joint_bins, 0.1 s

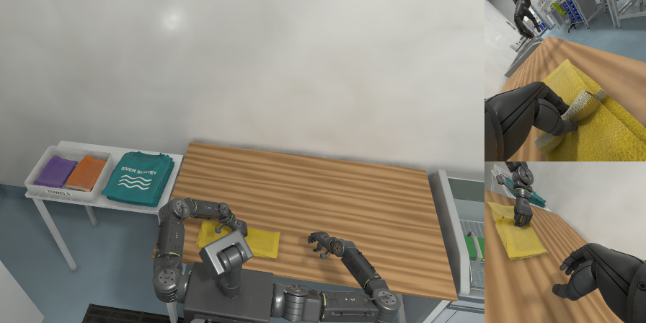R joints 45 85 -63 112 102 -28 -16, 472 -327 129, 9 26 -96, 84 49 21, 27, tips 13 19 105, 18 59 106, 3 59 105, -10 59 102, -23 61 92. L joints 91 15 -135 70 -14 31 91, 533 4 19, 0 -2 -100, 2 100 -2, 9, tips 14 -22 106, 18 -42 105, 4 -44 106, -11 -39 102, -23 -40 92. Torso joints 730. Base. Camera -529 -100 1651, 69 7 -72, 13 -99 3

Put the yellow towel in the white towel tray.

128 128 128 128 128 128 128 85 128 128 128 128 128 128 128 128 128 128 128 128 128 128 128 130 129 128 130 128 128 129 0 128 128 128 128 128 128 128 128 128 128 128 128 128 128 128 128 128 128 128
